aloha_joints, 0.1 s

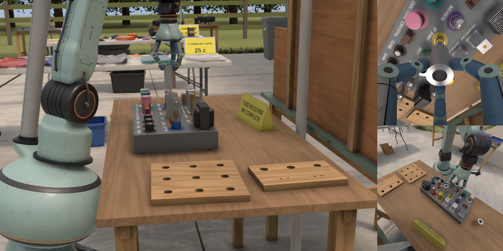R joints -26 1 96 -5 73 42, 378 168 234, -1 -1 -100, 96 -26 0, 34, tips 0 -26 145, 22 12 145, -21 12 145. Torso joints 148. Base. Camera -421 -1279 459, 50 83 -26, 85 -52 -2
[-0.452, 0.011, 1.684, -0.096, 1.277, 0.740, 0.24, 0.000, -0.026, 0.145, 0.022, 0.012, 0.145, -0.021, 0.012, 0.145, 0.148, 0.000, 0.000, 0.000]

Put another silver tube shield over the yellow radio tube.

[-0.453, 0.013, 1.702, -0.097, 1.258, 0.743, 0.13, 0.000, -0.015, 0.141, 0.008, 0.004, 0.139, -0.007, 0.004, 0.139, 0.148, 0.000, 0.000, 0.000]
